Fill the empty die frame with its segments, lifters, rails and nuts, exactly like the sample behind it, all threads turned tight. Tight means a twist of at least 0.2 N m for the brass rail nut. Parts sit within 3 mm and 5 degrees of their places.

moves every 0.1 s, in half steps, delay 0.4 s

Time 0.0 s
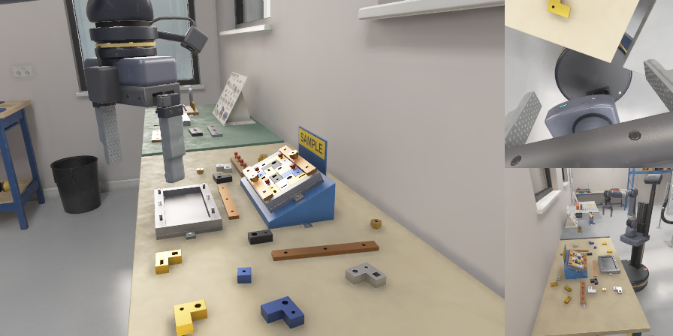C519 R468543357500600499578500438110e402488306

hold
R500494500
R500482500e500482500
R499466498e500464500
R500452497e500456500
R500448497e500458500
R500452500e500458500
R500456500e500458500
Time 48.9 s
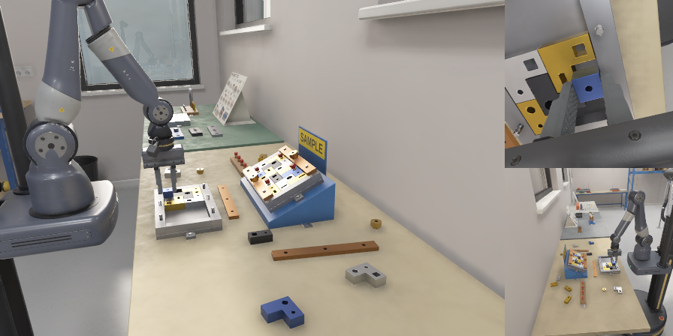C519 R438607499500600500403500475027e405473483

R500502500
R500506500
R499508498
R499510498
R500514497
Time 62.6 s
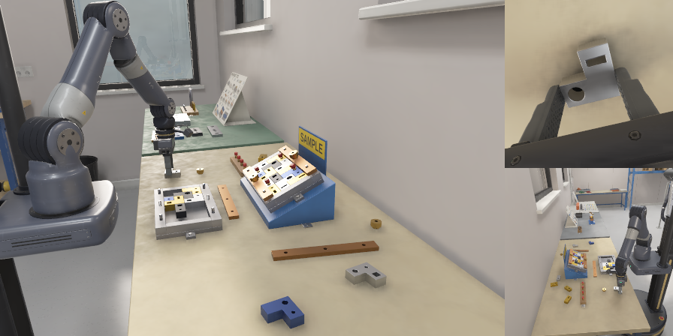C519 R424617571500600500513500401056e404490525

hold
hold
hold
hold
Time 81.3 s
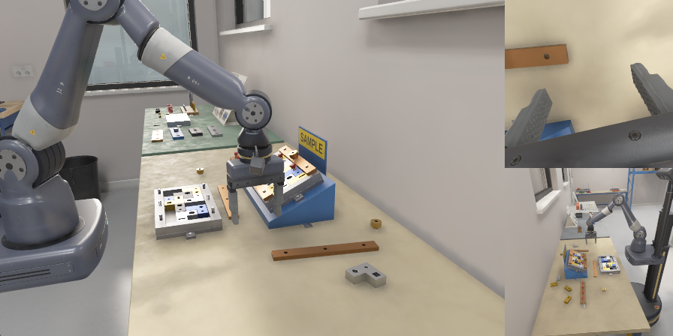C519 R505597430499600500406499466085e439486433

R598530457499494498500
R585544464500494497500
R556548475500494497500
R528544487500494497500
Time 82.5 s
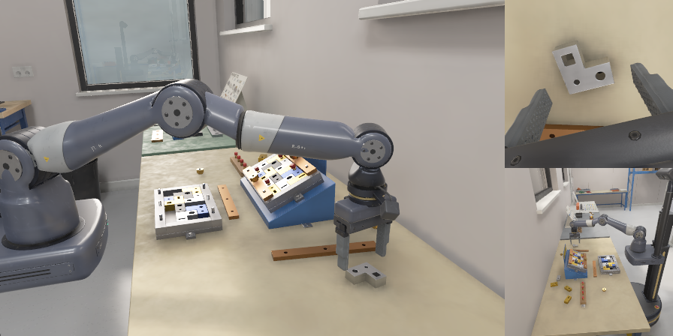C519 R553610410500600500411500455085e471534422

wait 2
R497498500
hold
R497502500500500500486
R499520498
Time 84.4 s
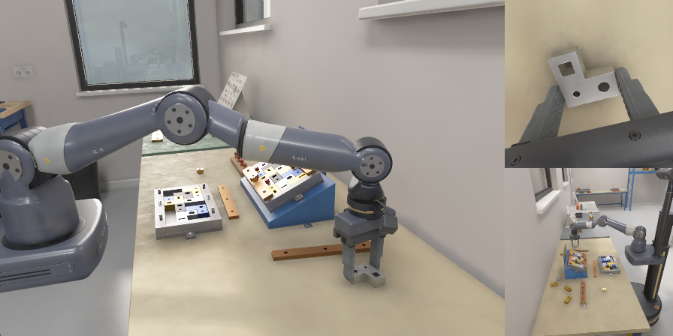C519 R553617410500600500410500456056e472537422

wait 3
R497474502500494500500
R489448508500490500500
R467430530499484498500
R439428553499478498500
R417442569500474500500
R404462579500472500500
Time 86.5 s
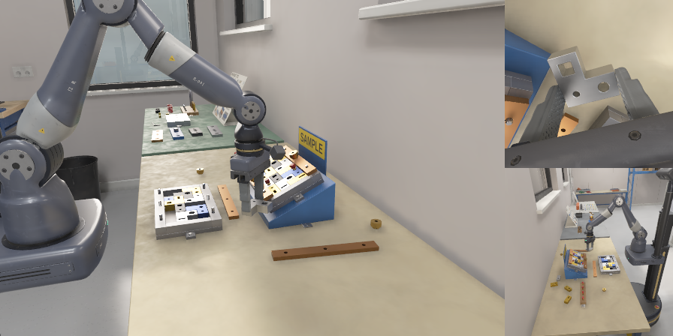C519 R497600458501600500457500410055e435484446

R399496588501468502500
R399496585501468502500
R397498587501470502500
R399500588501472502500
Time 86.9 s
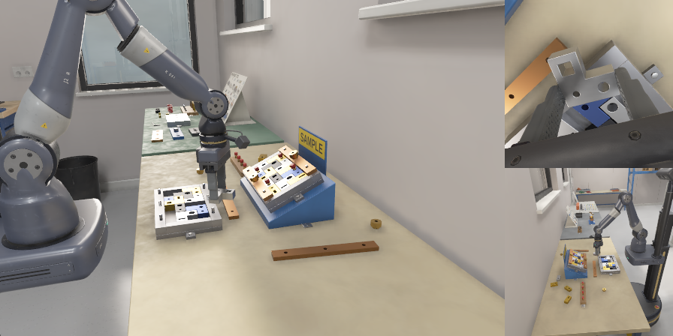C519 R474600477501600500481500402055e423478453

R411508579501472502500
R428516564501474502500
R454526539501480502500
R480532517500488500500
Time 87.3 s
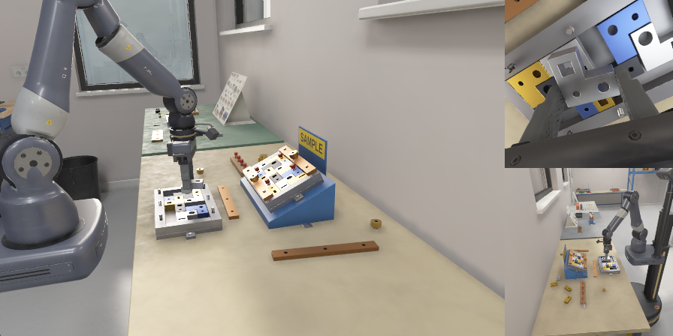C519 R452600495500600500505500400055e412476460

R498524504
hold
hold
hold
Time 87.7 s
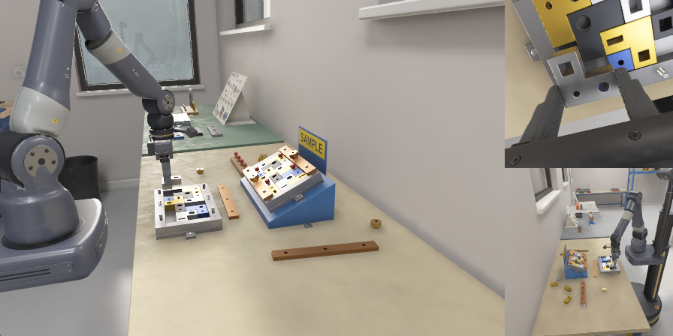C519 R436604509500600500523500403055e407477468

hold
hold
R502498496
hold
hold
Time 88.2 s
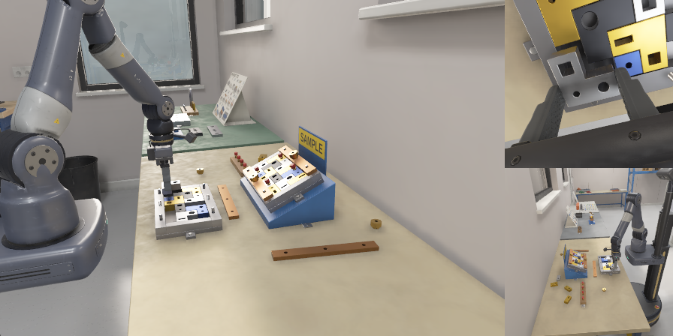C519 R436607509500600500525500403055e409478470

hold
R501500494
R502504493
R504508495
R500510497
R499514498
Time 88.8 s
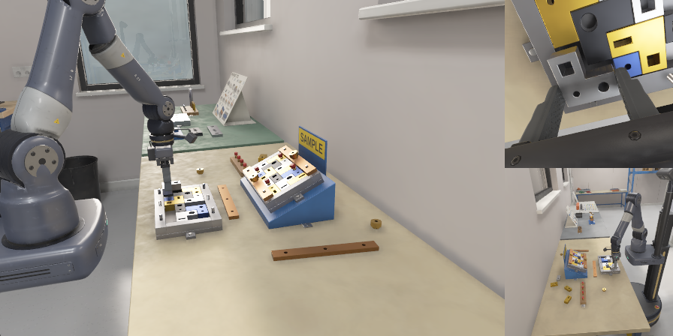C519 R437607509500600500525500403055e409478470

R499516498
R500514497
R500506497
hold
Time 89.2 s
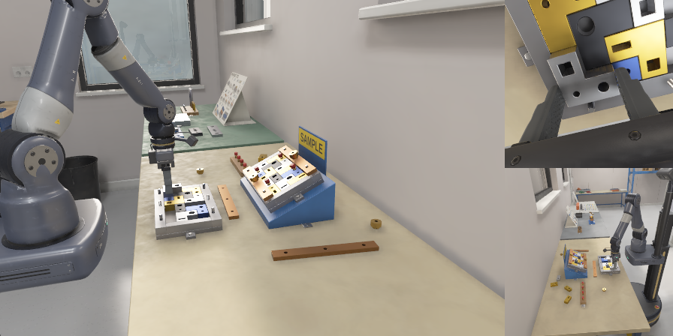C519 R437609509500600500525500403055e410479471

hold
R500502497500500500510
R500502497500500500505
hold
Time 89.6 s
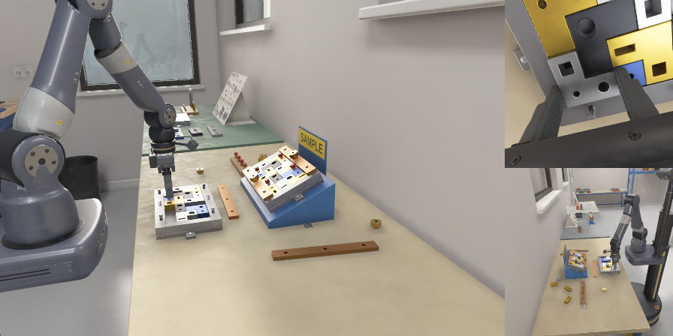C519 R437612509500600500525500403055e412481474

hold
hold
hold
R499470496
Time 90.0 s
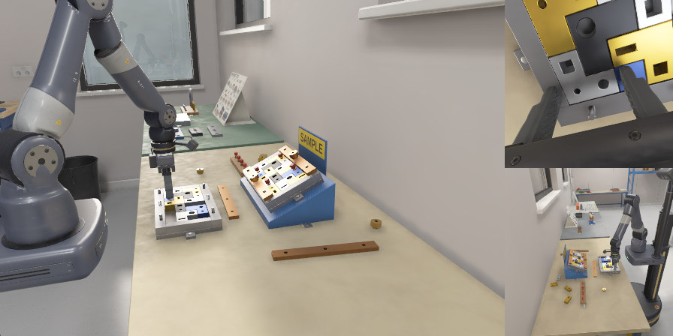C519 R437612509500600500525500403061e412481474

R499440496
R499424498500500500500
R499430498
R499458498
hold
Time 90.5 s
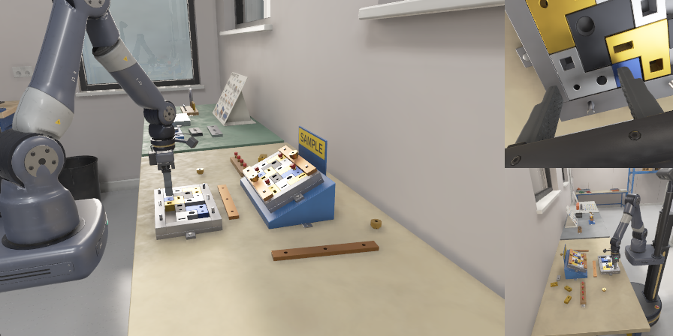C519 R437608508500600500525500403060e411480472

R502498499
hold
B500501500
R499500498 B501506500
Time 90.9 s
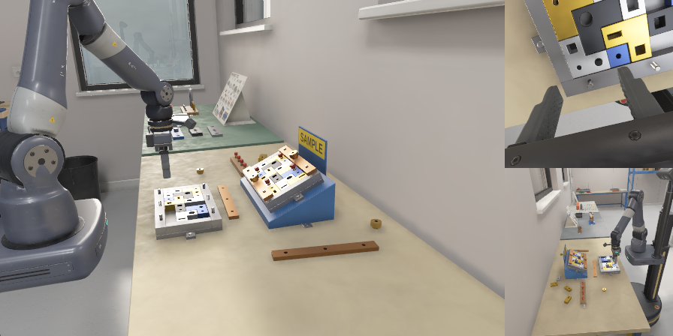C519 R437597508500600500525500403060e404475463

B502516500
B503528500
B505539500
B506549500
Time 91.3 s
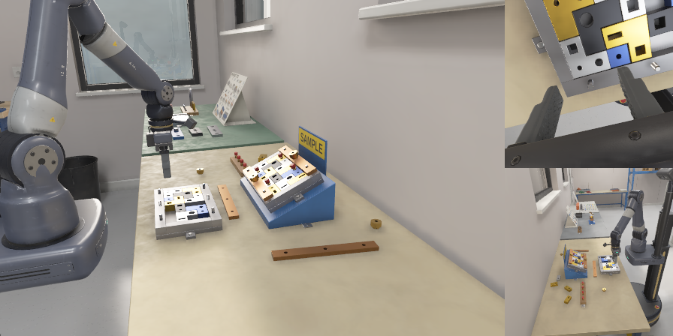C519 R437597509500600500525500403060e404475463

B507555500
B507560500
B507563500
B508565500
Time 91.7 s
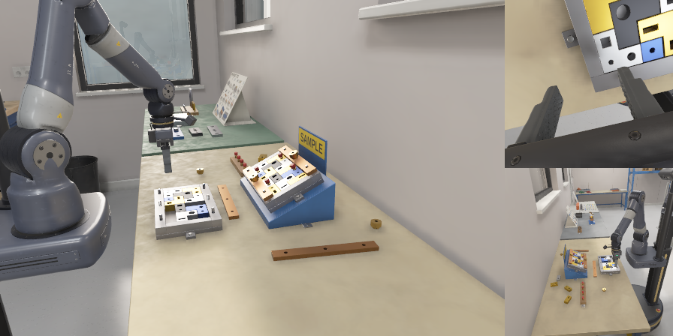C519 R435597522500600500525500403060e403475474

B508563500
B507558500
B506552500
B505544500
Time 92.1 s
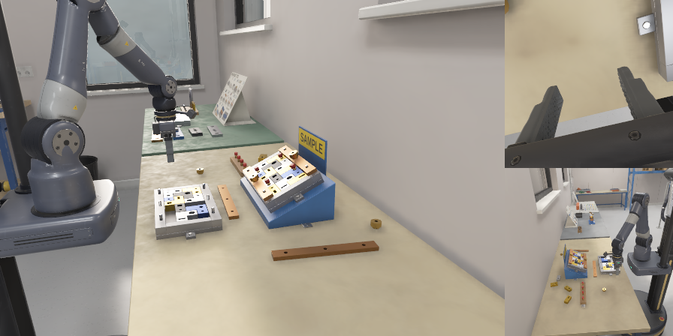C519 R431597549500600500525500403060e399475500

B504535500
B503524500
B502513500
hold
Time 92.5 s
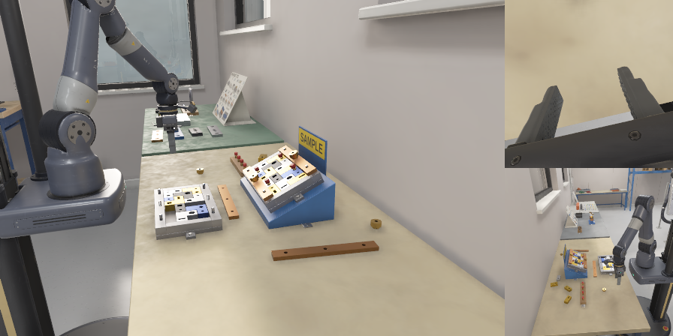C519 R428597574500600499525500403060e396475526

hold
hold
hold
R528500501500500500525
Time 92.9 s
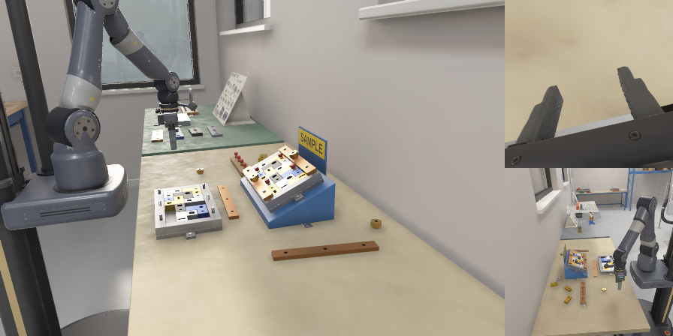C519 R427597583500600499525500403060e394474537

R564498505500500497500
R600498510
R624500512500500497500
R637500513502500496500
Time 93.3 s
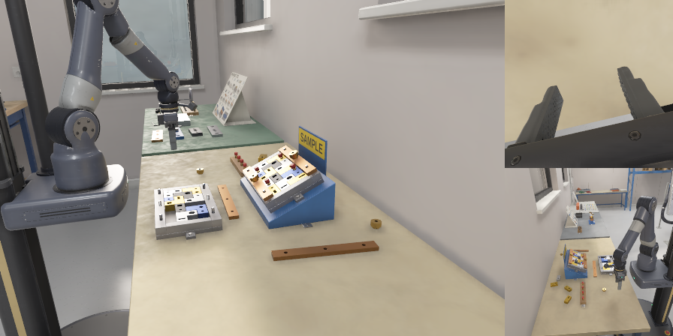C519 R428597582500600500525500403060e394475537

R641498515
R641498515502500496500
R638500514501500494500
R641498515
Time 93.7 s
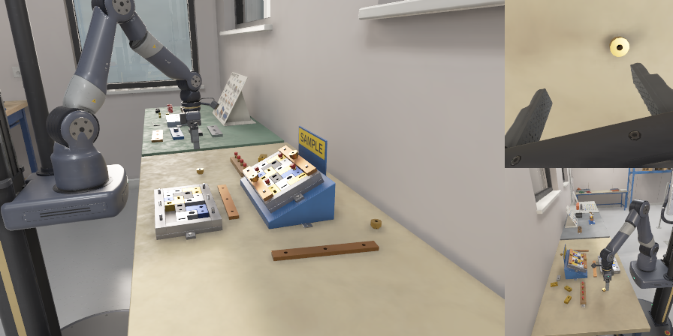C519 R450597585501600500525500403085e404479541

R641498515501500494500
R640498507
R637498500502500496500
R630498487501500494500
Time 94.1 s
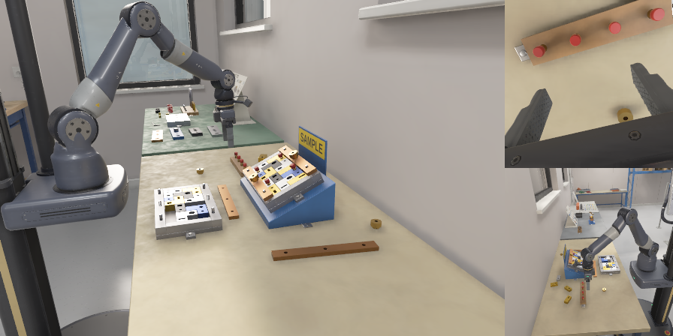C519 R481597589503600501525500403085e421489546

R628498474501500494500
R618498447501500494500
R606500418502500493500
R585504394502500493500
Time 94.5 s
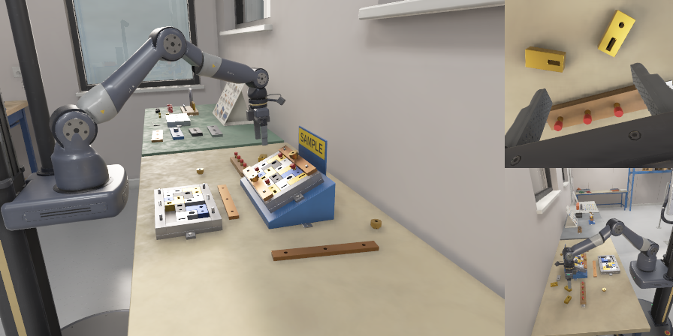C519 R511597591505600501525500403085e438506549

R563512381
R544530392500500497500
R531550417
R517554452500500497500
